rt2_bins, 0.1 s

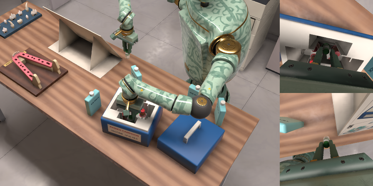R 461 -129 119, 1 0 -100, 57 -82 0, 19. L 565 279 91, 0 0 -100, 77 -64 1, 25. Base. Camera 782 1094 1215, -20 -63 -75, -95 30 0

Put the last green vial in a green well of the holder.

0 136 130 145 128 128 109 222 127 128 140 128 128 126 197 128 128 128
